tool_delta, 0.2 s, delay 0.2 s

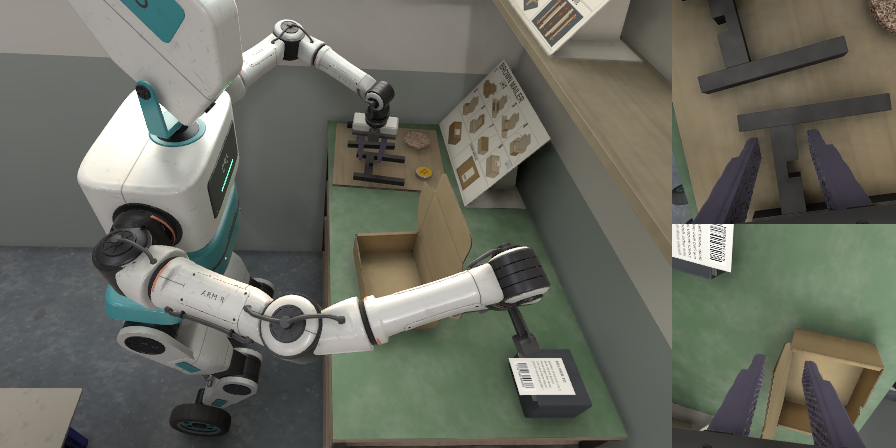R 288 674 399, 10 93 35, -99 15 -9, 40. L 161 859 1053, 3 98 21, 99 0 -13, 50. Base. Camera 897, 4 75 66, 100 -6 0

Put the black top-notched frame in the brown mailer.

R499500499500500500500 L500500512500500500460 B500500500
